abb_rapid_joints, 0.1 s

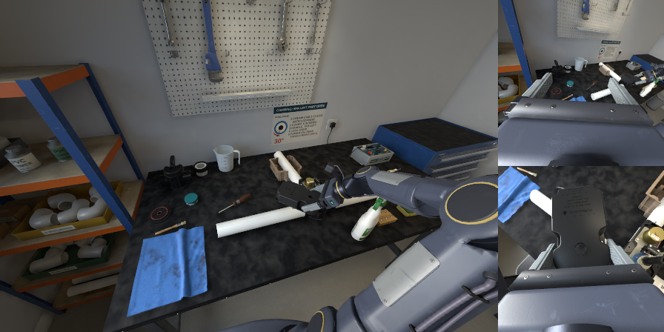R joints 45 11 12 102 28 53 81, 453 -357 227, 46 48 -75, 72 -70 -1, 97. L joints 21 -34 -27 107 51 78 97, 282 363 504, 86 -47 -18, -46 -88 10, 110. Torso joints 575. Base. Camera 55 -20 743, 78 -18 -60, -23 -97 0
T_ROB_R: MoveAbsJ [44.7,11.5,11.5,101.6,28.1,53.2,81.4], vmax, fine, tool0;
T_ROB_R: g_MoveTo 96.9;
T_ROB_L: MoveAbsJ [21.5,-33.8,-26.6,107.0,51.3,77.7,96.8], vmax, fine, tool0;
T_ROB_L: g_MoveTo 110.0;
Set_torso [575.3];
Set_base [0.0,0.0,0.0];

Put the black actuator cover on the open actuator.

T_ROB_R: MoveAbsJ [43.4,11.0,8.5,97.4,28.0,47.2,94.3], vmax, fine, tool0;
T_ROB_R: g_MoveTo 87.0;
Set_base [0.0,0.1,0.0];
